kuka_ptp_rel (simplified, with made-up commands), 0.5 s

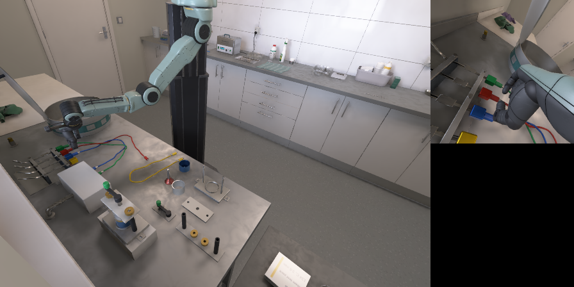R joints 70 43 54 -33 -91 84, 217 -680 62, 7 -2 -100, -91 -42 -6, 11, tips 23 36 129, 23 80 132, 8 53 89, -13 48 80. Torso joints 703. Base. Camera 1231 -343 745, -74 32 -59, 35 94 7

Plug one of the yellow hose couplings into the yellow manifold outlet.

PTP_REL {A1 -1.03, A2 -11.53, A3 24.32, A4 5.69, A5 -2.52, A6 -26.07}
GRIP(8.2)
SET_index({index_x 0.8, index_y -1.3, index_z -0.6})
